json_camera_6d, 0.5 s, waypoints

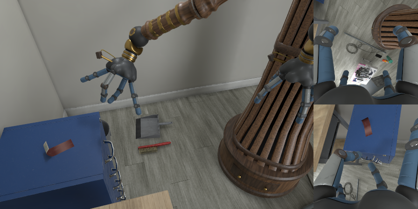R -201 -23 881, -46 88 8, 28 6 96, 34, tips 0 -30 179, 146 0 158, 0 24 179, -146 0 158. L 508 -22 849, -1 72 69, -6 -69 72, 195, tips 0 110 179, 110 0 179, 0 -110 179, -110 0 179. Camera 1502, -1 -73 -68
{"right": {"position": [-0.201, -0.023, 0.881], "rotation": [-0.840, -0.467, 0.275, 0.279, 0.061, 0.958], "gripper": 0.034, "thumb": [0.000, -0.030, 0.179], "index": [0.146, 0.000, 0.158], "middle": [0.000, 0.024, 0.179], "ring": [-0.146, 0.000, 0.158]}, "left": {"position": [0.508, -0.022, 0.849], "rotation": [-0.998, 0.036, -0.055, -0.065, -0.694, 0.717], "gripper": 0.195, "thumb": [0.000, 0.110, 0.179], "index": [0.110, 0.000, 0.179], "middle": [0.000, -0.110, 0.179], "ring": [-0.110, 0.000, 0.179]}}

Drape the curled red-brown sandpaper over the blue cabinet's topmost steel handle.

{"right": {"position": [-0.253, 0.013, 0.861], "rotation": [-0.635, -0.548, 0.545, 0.460, 0.298, 0.836], "gripper": 0.004, "thumb": [0.000, -0.012, 0.172], "index": [0.143, 0.000, 0.161], "middle": [0.000, 0.004, 0.168], "ring": [-0.143, 0.000, 0.161]}, "left": {"position": [0.508, -0.023, 0.848], "rotation": [-0.998, 0.035, -0.056, -0.065, -0.694, 0.717], "gripper": 0.195, "thumb": [0.000, 0.110, 0.179], "index": [0.110, 0.000, 0.179], "middle": [0.000, -0.110, 0.179], "ring": [-0.110, 0.000, 0.179]}}
